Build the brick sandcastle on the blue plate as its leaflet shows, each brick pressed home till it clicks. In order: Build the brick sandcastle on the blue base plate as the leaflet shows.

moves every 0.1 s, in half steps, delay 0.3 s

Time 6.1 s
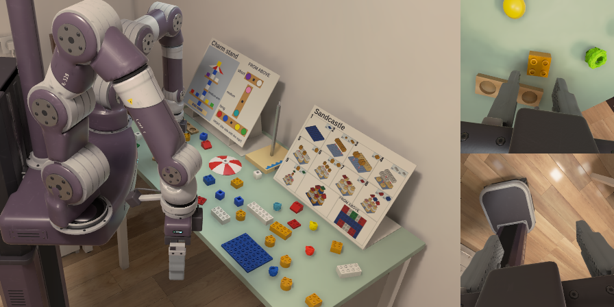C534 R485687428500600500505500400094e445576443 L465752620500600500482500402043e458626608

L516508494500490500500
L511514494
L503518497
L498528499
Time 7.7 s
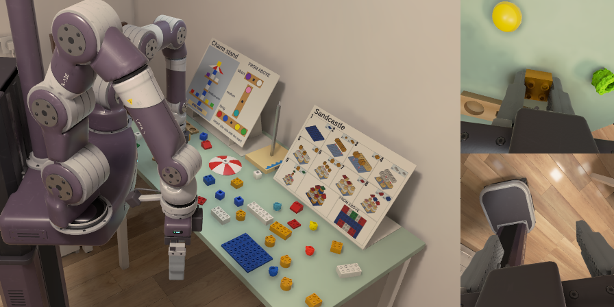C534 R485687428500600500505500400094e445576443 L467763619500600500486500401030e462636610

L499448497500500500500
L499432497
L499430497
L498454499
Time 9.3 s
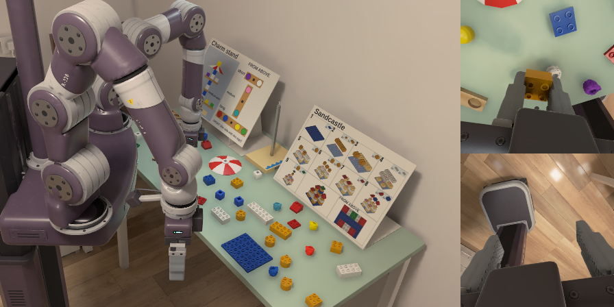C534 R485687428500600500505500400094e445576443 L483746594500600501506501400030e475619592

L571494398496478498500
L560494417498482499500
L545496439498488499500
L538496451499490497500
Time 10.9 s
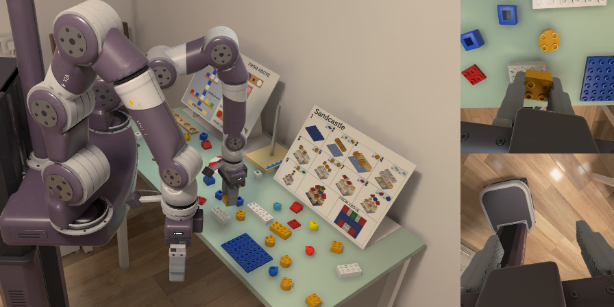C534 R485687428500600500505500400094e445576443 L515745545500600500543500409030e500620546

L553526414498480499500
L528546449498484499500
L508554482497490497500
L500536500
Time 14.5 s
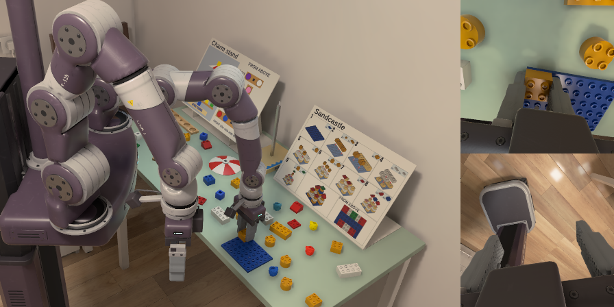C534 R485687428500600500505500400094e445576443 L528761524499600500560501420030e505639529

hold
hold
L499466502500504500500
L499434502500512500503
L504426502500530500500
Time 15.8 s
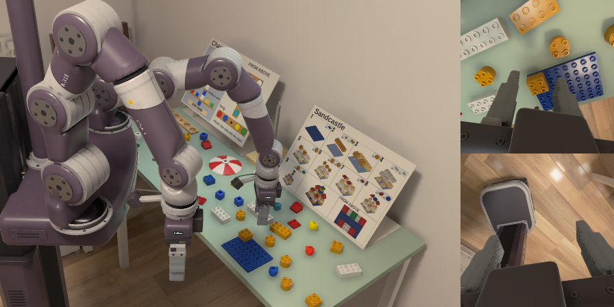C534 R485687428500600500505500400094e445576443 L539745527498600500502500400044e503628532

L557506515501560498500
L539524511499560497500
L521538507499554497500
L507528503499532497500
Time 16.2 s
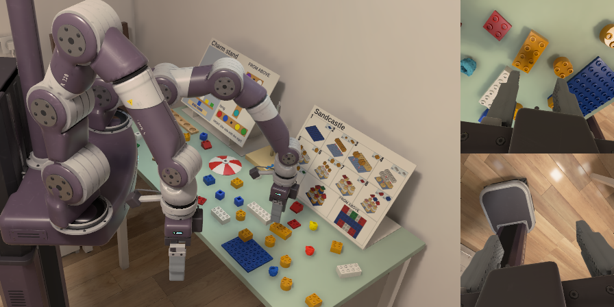C534 R485687428500600500505500400094e445576443 L553745530499600500457500410044e505636535

L500510500
L498500499501500498500
hold
hold
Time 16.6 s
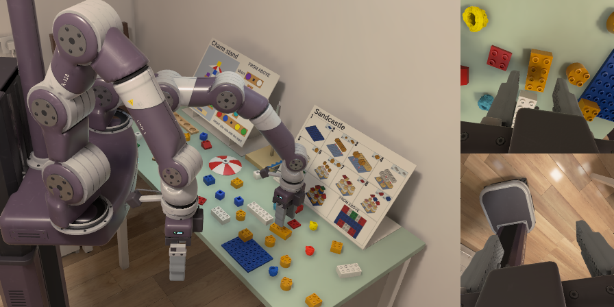C534 R485687428500600500505500400094e445576443 L557751532500600500431499427044e506647537

L492516503500502500500
L489534506
L491542505
L495540502
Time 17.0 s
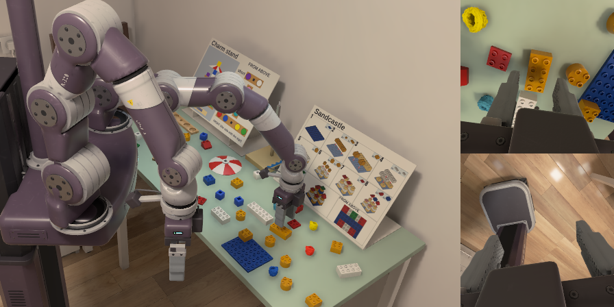C534 R485687428500600500505500400094e445576443 L557752532500600500431500427044e506647536

L496532500
L497522501
hold
L497502501
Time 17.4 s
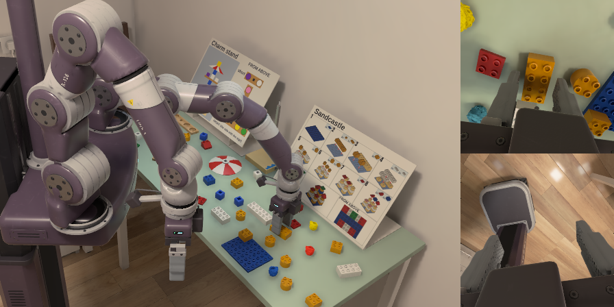C534 R485687428500600500505500400094e445576443 L556761532499600500431500428044e507653537

hold
L498498499500500500460
L498498499500500500460
L499498502500500500461
L499498502
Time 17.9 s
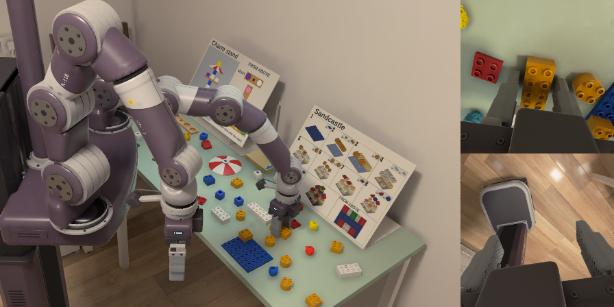C534 R485687428500600500505500400094e445576443 L556763532500600500431500428044e507657537

L497494501
L498472499
L498446499
L497430501
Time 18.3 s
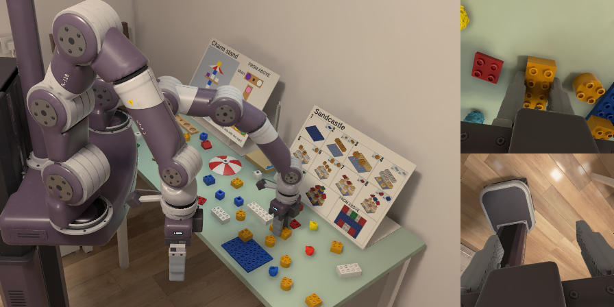C534 R485687428500600500505500400094e445576443 L556763532500600500431500428030e507657537

L497430501500500500500
L497454501
hold
hold
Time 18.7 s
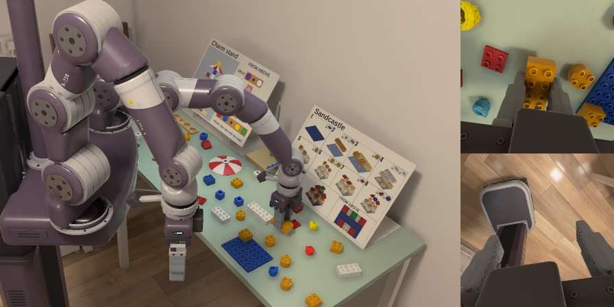C534 R485687428500600500505500400094e445576443 L556753532500600500431500428030e507647537

L499498502
L496496498
L479488484500504500500
L460480466500508500500
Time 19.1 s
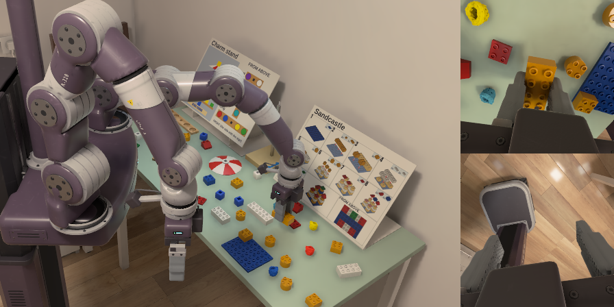C534 R485687428500600500505500400094e445576443 L556748532500600500431500428030e506642537

L439484450500512500500
L425494437500514500500
L424504436499514502500
L433516445499512502500
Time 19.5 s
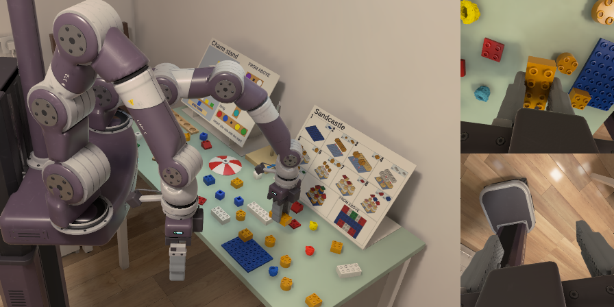C534 R485687428500600500505500400094e445576443 L552746529500600500429500430030e505637534

L458534467499510502500
L483546488499508502500
L496532500
L499510502
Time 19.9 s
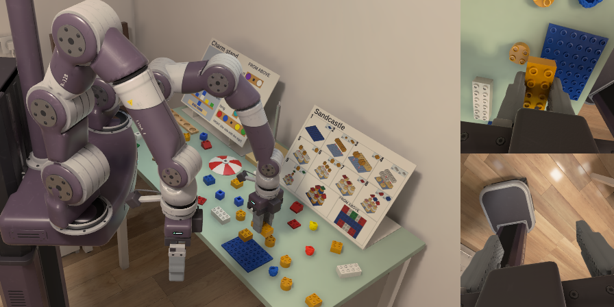C534 R485687428500600500505500400094e445576443 L537747516501600501422501437030e502630525

L497498501499500497500
hold
hold
L503504499
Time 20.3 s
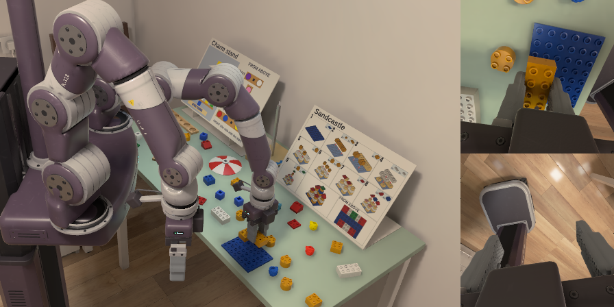C534 R485687428500600500505500400094e445576443 L535754515499600500420500440030e503635523

L503510497
L501514498
L497518501500500500500
L497520503
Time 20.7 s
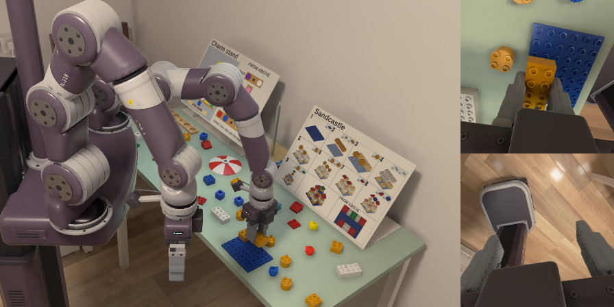C534 R485687428500600500505500400094e445576443 L535754514500600500420500440030e503635523

L498518504
L497514503
L497510501
hold
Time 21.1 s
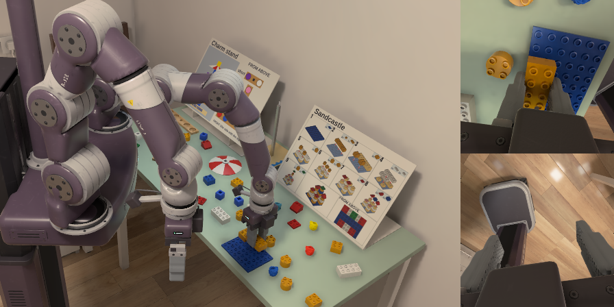C534 R485687428500600500505500400094e445576443 L535758514500600500420500440030e503639523

hold
L497508501
L497518503
L497524503
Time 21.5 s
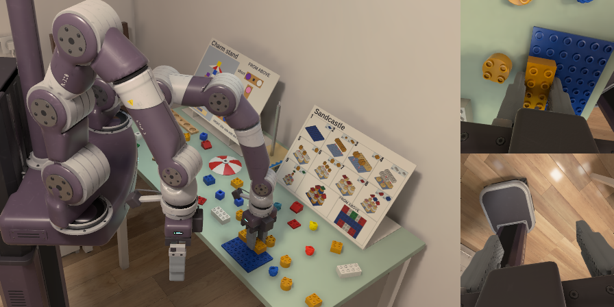C534 R485687428500600500505500400094e445576443 L535760514500600500420500440030e504641523

L495528502
L495524502
hold
hold
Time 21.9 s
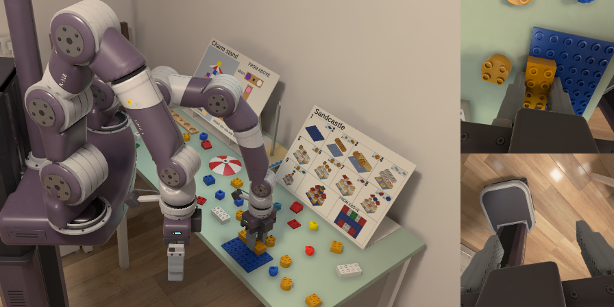C534 R484687428500600500505500400094e445576443 L535761514500600500420500440030e504642523

L497514503
L497504501499500502500
L499500502
L499500502500500500511
hold
L496498500
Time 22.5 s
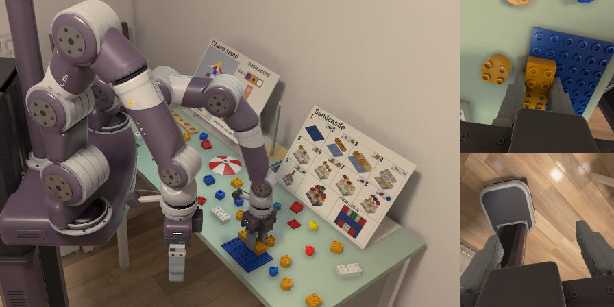C534 R485687428500600500505500400094e445576443 L535761514500600500420500440030e504642523

hold
hold
hold
L500462500
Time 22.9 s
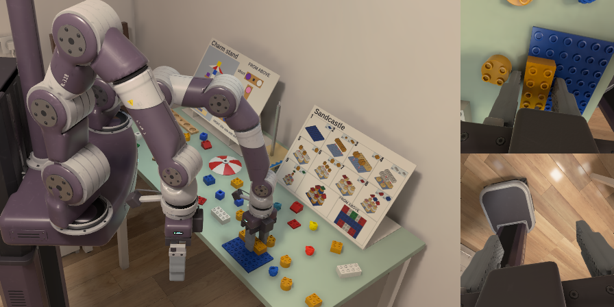C534 R485687428500600500505500400094e445576443 L535761514500600500420500440041e504642523

L499426506500500500503
L496420533500498500500
L488436569500496500500
L484464598500496500500
L482488615
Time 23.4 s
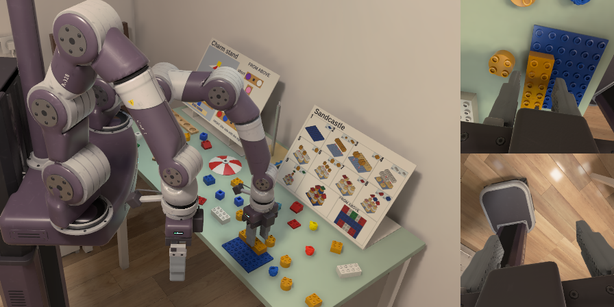C534 R485687428500600500505500400094e445576443 L535754515500600500420500440044e503635523

L481498623501496503500
L478498624502494501500
L479498622
L479498622502496501500
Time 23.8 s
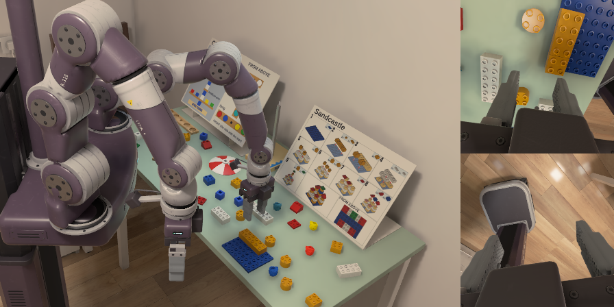C534 R485687428500600500505500400094e445576443 L533745533501600499422500438044e502625537

L478498624502496501500
L479498622502496501500
L479500618
L481506608503496499500
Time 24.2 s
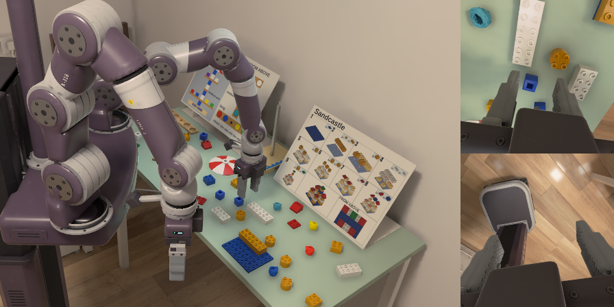C534 R485687428500600500505500400094e445576443 L529745559500600499424500435044e501624555

L486524577
L492538542
L496526518502498501500
L499508506
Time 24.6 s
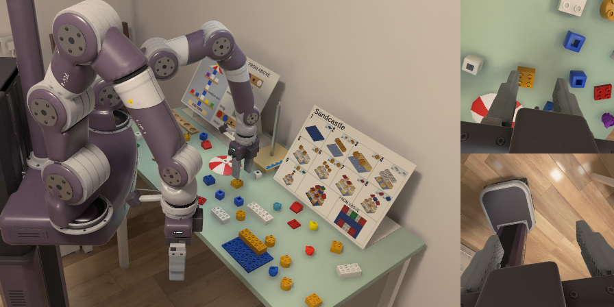C534 R485687428500600500505500400094e445576443 L525746583500600499425499433044e496626573

hold
hold
hold
L498498499
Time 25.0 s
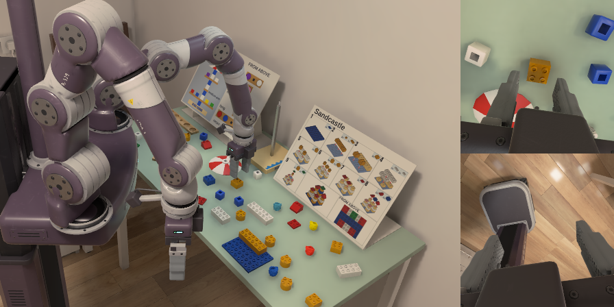C534 R485687428500600500505500400094e445576443 L524752589500600499426499432044e496632577

hold
L497498497
hold
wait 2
L495514502
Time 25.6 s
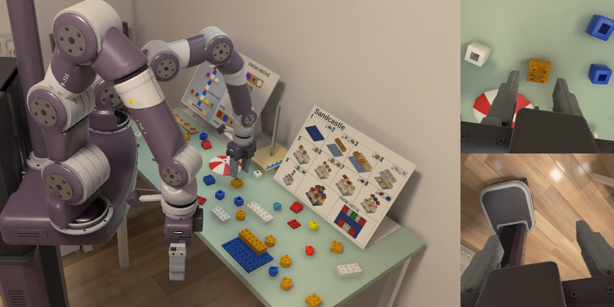C534 R485687428500600500505500400094e445576443 L524752589500600500426500432044e496631577

L492530503
L493538501
L496540498
L498532499
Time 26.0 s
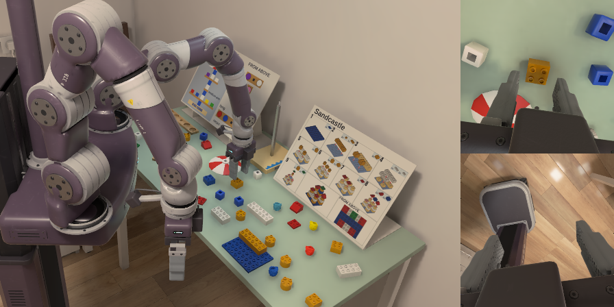C534 R485687428500600500505500400094e445576443 L523754589500600500426500432044e496632577

L500522500
L498510499
hold
hold
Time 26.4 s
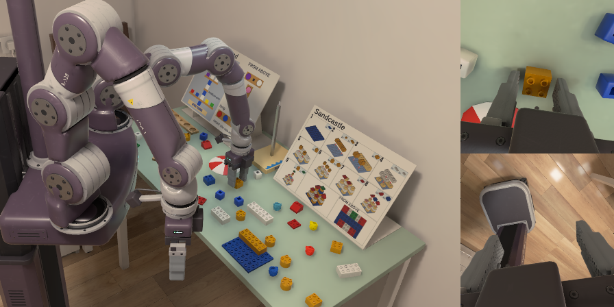C534 R485687428500600500505500400094e445576443 L523761589499600500426499432044e497640578

L498498499501500498460
L498498499500500500460
L498498499500500500460
hold
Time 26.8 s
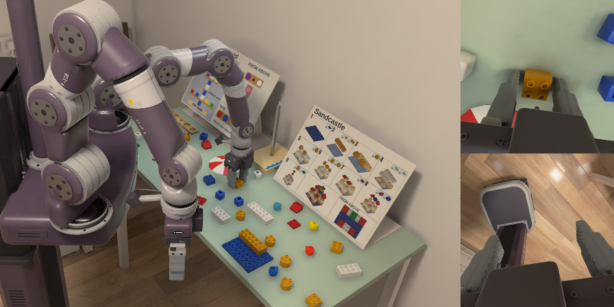C534 R485687428500600500505500400094e445576443 L523763589500600500426500432044e498641578

hold
L498498499500500500467
L498494499
L500472500
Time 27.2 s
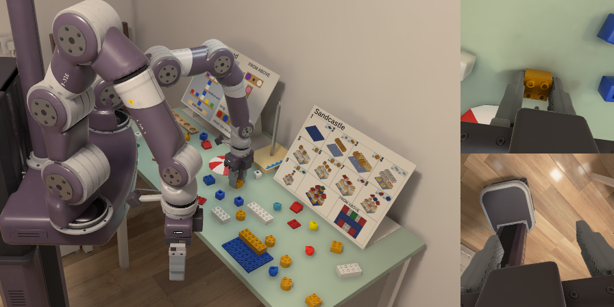C534 R485687428500600500505500400094e445576443 L523763589500600500426500432033e498641578

L500446500
L498430499
L498430499
L498454499
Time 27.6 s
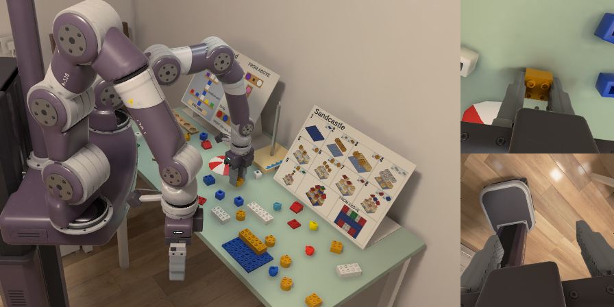C534 R485687428500600500505500400094e445576443 L523761589500600500426500432030e497639578

hold
hold
hold
L507488470500502500500
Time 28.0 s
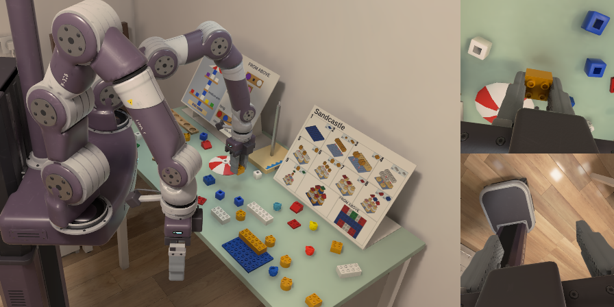C534 R485687428500600500505500400094e445576443 L523748589500600500426500432030e495628576

L515480434
L519484405500502500500
L523492387498504499500
L526498382498504499500
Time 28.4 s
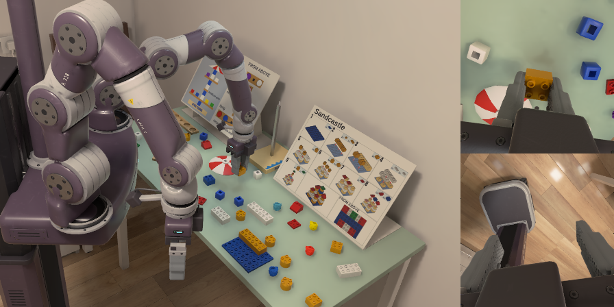C534 R485687428500600500505500400094e445576443 L524746585500600500426500433030e495627575

L526500380498504499500
L525498379498504499500
L525498379497504501500
L525498379497504501500
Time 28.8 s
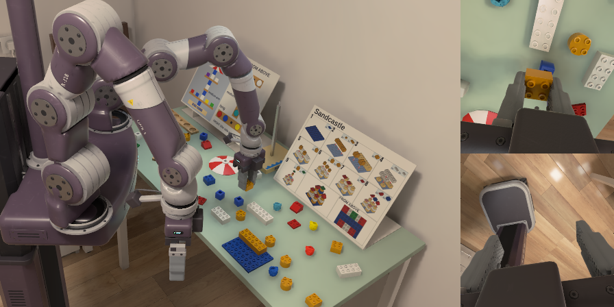C534 R485687428500600500505500400094e445576443 L529745562500600501424500435030e500625559

L526498380498504499500
L526498380498504499500
L524500381498504499500
L524506386
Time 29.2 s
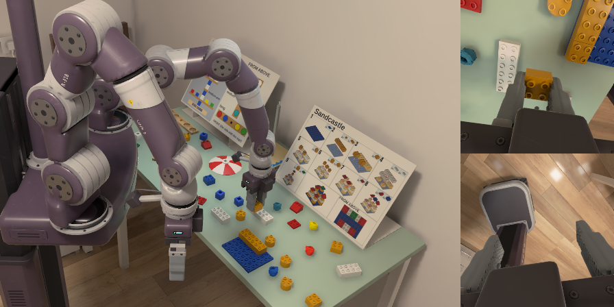C534 R485687428500600500505500400094e445576443 L535745536500600501422500437030e502626541

L523514396498502499500
L514532432496504498500
L505546469
L502534492
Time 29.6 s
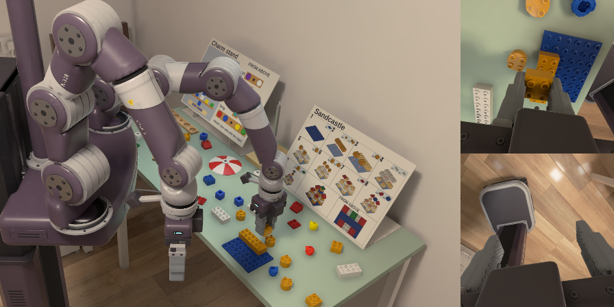C534 R485687428500600500505500400094e445576443 L540746514500600501421500439030e502631524

L500512500
L497500501500500500500
hold
hold
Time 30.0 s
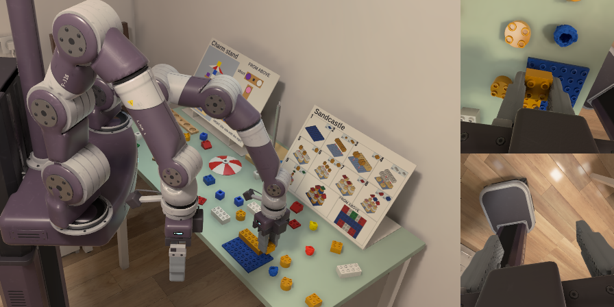C534 R485687428500600500505500400094e445576443 L542753504500600500420500440030e502640518

hold
L498500504
L499502502
L502506501
L502512501
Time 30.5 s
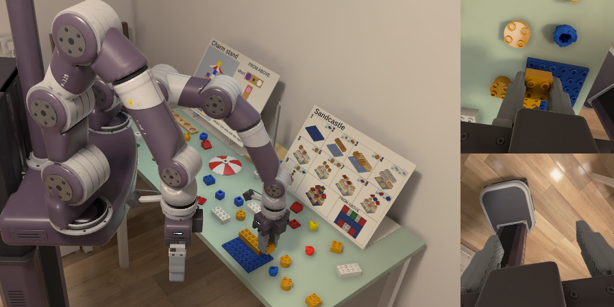C534 R485687428500600500505500400094e445576443 L542753504500600500420500440030e502641518

L501518503
L498520504
L497518503
L497516503
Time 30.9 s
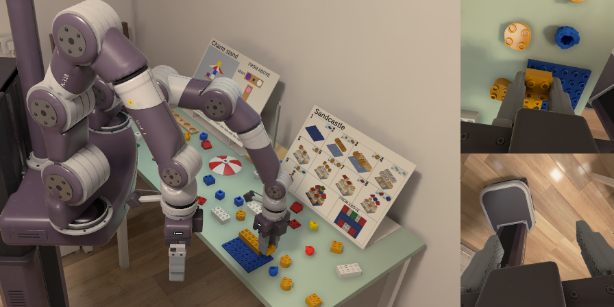C534 R485687428500600500505500400094e445576443 L543755504500600500420500440030e502643518

L497512501
L499506502
hold
hold
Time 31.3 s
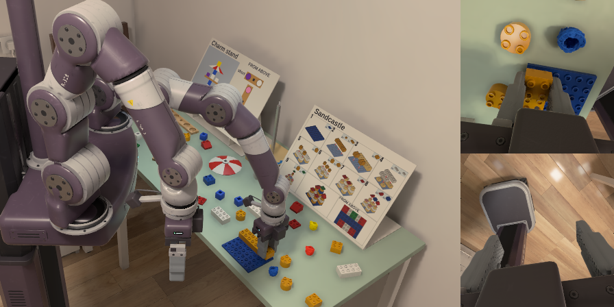C534 R485687428500600500505500400094e445576443 L542760505500600500420500440030e503647518

L497500501
hold
L497504501
L497512503
L495518502
L495522502
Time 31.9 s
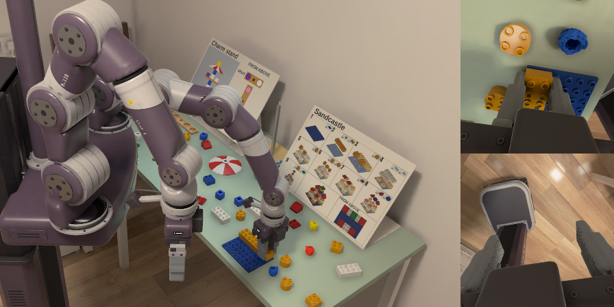C534 R485687428500600500505500400094e445576443 L543760505500600500420500440030e503648518

L495520502
L495522502
hold
hold
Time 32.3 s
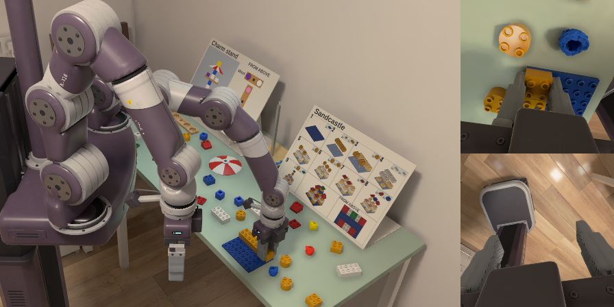C534 R485687428500600500505500400094e445576443 L543761505500600500420500440030e503649518

L495512502
L497504501
L497500501
L497500501502500501511
hold
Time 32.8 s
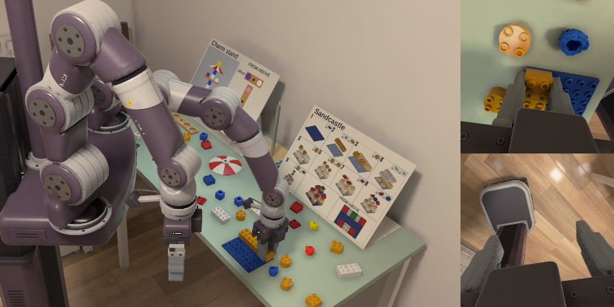C534 R485687428500600500505500400094e445576443 L543761505500600500420500440030e503649518

hold
hold
hold
hold
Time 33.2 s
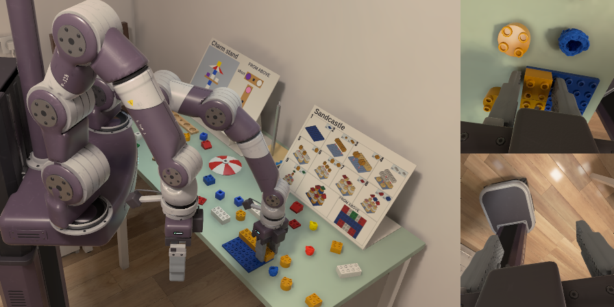C534 R485687428500600500505500400094e445576443 L542762505500600501420500440041e503649518

hold
hold
L498498504
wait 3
L499460502500496500500
L496426509500490500503
L476422533500476500500
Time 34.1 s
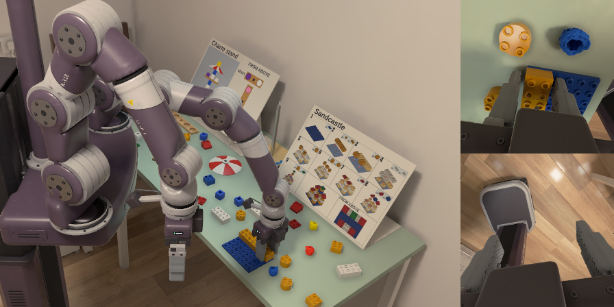C534 R485687428500600500505500400094e445576443 L542761505500600501420500440041e503649518

L448440560500460500500
L430464580499452502500
L422484594499450502500
L417496598499450502500
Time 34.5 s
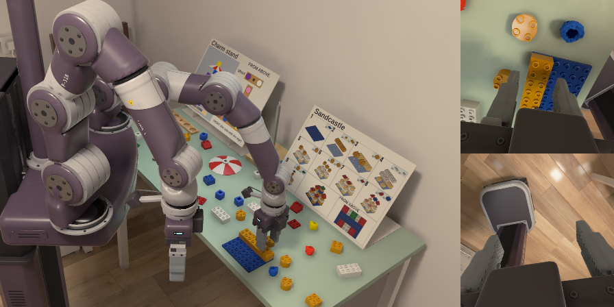C534 R485687428500600500505500400094e445576443 L541750508500600501426501433044e502636520

L416500598499450502500
L416500598501450503500
L416500598502452501500
Re500502500 L415500595500452500500e496486580
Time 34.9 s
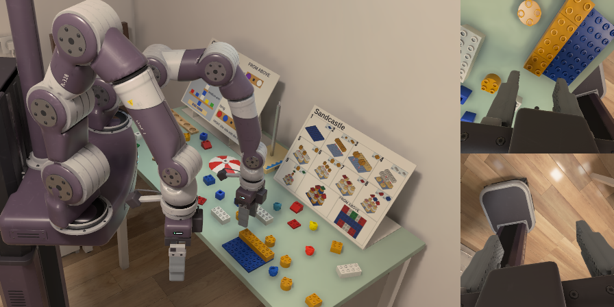C534 R485687428500600500505500400094e445576443 L525745526500600500454500411044e500623531

L415498595500450500500e492492589
L417498598499450502500e484494596
L417500598501450503500
L416500596502450501500
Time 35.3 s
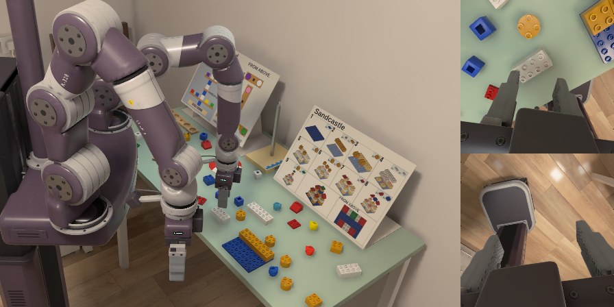C534 R485687428500600500505500400094e445576443 L508745547500600500489500401044e498619547

L416500598502450501500
L414500597502450501500
L415498595502450501500
L415498595502452501500
